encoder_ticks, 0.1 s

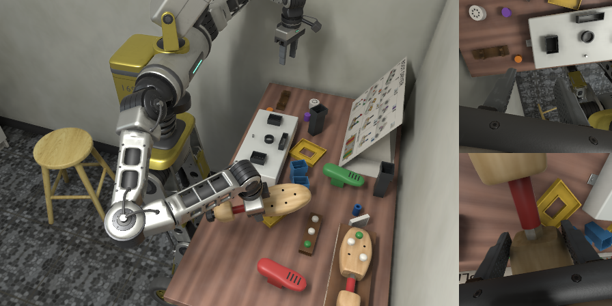R joints 29 69 -39 126 -100 76 22, 354 -230 145, 10 34 -94, -42 87 27, 65. L joints 113 74 -93 125 106 -102 -152, 331 291 315, 0 0 -100, -41 -91 0, 50. Torso joints 466. Base. Camera 479 -916 1037, -20 68 -70, 96 28 -1
2383,2836,1606,3477,915,2910,2297,65,3334,2885,989,3466,3258,887,321,50,466,0,0,2048

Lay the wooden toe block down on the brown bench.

2422,2829,1555,3462,833,3041,2276,55,3334,2886,989,3466,3258,888,321,50,467,0,0,2048
